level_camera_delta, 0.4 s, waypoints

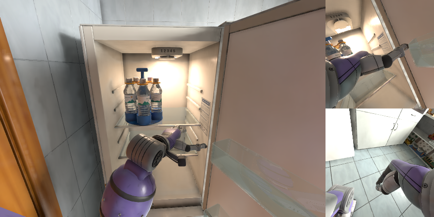R 252 875 -116, -28 96 1, 70 20 68, 0, tips 14 40 123, 18 51 125, 7 44 68, -10 41 60. L 65 296 434, 34 83 43, -25 53 -81, 74, tips 111 -40 63, 24 -127 113, 4 -131 118, -15 -128 113. Base. Head 32 17. Camera 1480, 0 29 96, 100 0 0

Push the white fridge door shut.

R500500500500500500501t501502500i500497499m500500500r500500500 L500500500500500500499i500501500r500500500 B494494512
